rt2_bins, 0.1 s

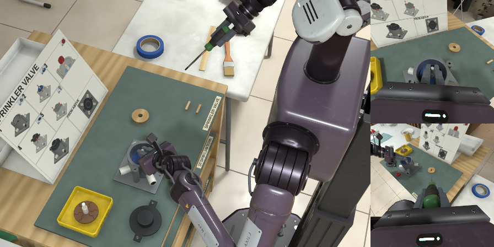R 384 -339 271, 54 55 -64, 71 -70 -1, 29. L 490 55 107, 70 -40 -59, -50 -87 0, 9. Base. Camera 91 801 1434, 19 -55 -81, -94 -35 1

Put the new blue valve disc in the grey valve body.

0 128 128 128 128 128 128 254 128 128 128 128 128 128 175 128 128 128
